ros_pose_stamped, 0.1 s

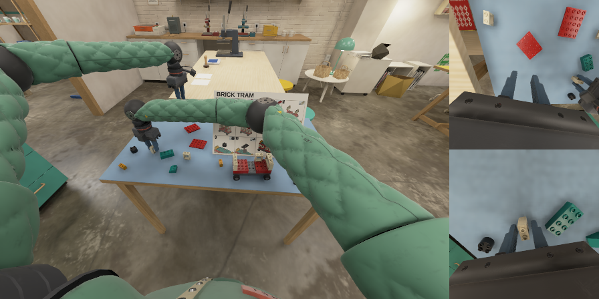R 655 428 26, 0 0 -100, -20 -98 0, 29. L 891 329 182, 0 0 -100, -97 22 0, 29. Base. Head 6 43. Camera 147 16 541, 72 7 -69, 11 -99 0
right_pose: {position: {x: 0.6547, y: 0.4276, z: 0.0260}, orientation: {x: -0.995, y: 0.101, z: -0.002, w: 0.002}}
right_gripper: {position: 0.0290}
left_pose: {position: {x: 0.8906, y: 0.3290, z: 0.1816}, orientation: {x: -0.623, y: 0.782, z: 0.001, w: 0.000}}
left_gripper: {position: 0.0294}
base: {forward: 0.0000, left: 0.0000, turn_left: 0.000}
head: {pan: 0.107, tilt: 0.751}

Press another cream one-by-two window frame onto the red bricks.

right_pose: {position: {x: 0.6548, y: 0.4283, z: 0.0192}, orientation: {x: -0.995, y: 0.101, z: -0.001, w: 0.001}}
left_pose: {position: {x: 0.8904, y: 0.3289, z: 0.1819}, orientation: {x: -0.623, y: 0.782, z: 0.001, w: 0.000}}
